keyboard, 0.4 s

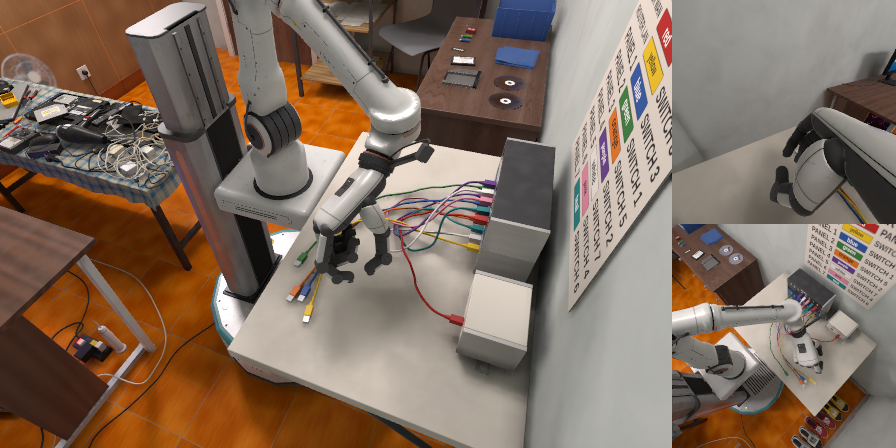R 13 588 416, 18 85 -49, -93 -1 -36, 7, tips 24 46 155, 25 88 157, 9 61 105, -14 57 94, -30 56 85. Base. Camera 698, -4 73 68, 100 5 0

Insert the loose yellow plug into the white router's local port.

> a79 f31 w14 e25 l1
